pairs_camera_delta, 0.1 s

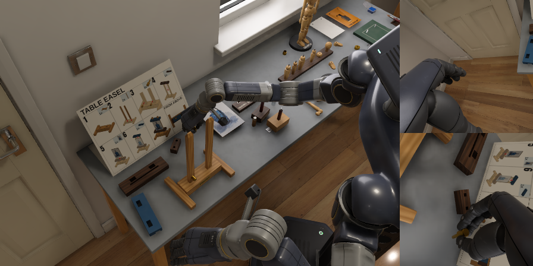R -19 -19 1479, 9 29 95, -87 50 -7, 5, tips 15 37 124, 23 58 125, 6 56 125, -11 42 56, -22 41 51. L 7 273 846, 0 60 80, 98 17 -13, 96, tips 15 12 123, 21 -106 124, 4 -106 125, -13 -107 122, -28 -104 102. Base. Camera 1268, 0 -60 -80

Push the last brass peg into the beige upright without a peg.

R: position x=+31 y=-2 z=+2 rotation rx=+8.5 ry=+1.2 rz=-3.5 grip=-5 thumb thumb_x=+1 thumb_y=+13 thumb_z=-4 index index_x=-1 index_y=-7 index_z=-3 middle middle_x=+0 middle_y=-6 middle_z=-3 ring ring_x=+0 ring_y=+0 ring_z=+0 little little_x=+1 little_y=-1 little_z=+1 | L: position x=+0 y=+0 z=+0 rotation rx=+0.0 ry=-0.1 rz=+0.0 | base forward=+0 left=+0 turn_left=+0.0
